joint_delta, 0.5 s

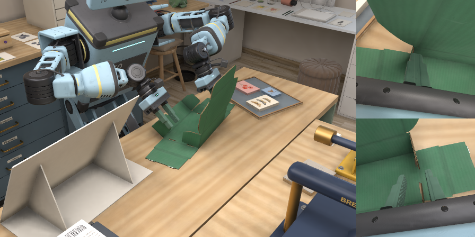R joints 124 47 -94 119 -128 64 -115, 582 -148 79, 68 21 -70, 29 -96 0, 35. L joints 134 19 -103 94 73 -82 92, 603 78 77, 50 14 -86, 26 -97 -1, 0. Torso joints 384. Base. Camera 1446 -962 808, -61 60 -52, 70 72 0

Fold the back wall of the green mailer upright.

R438454483403437438491500 L489499494489499509494501
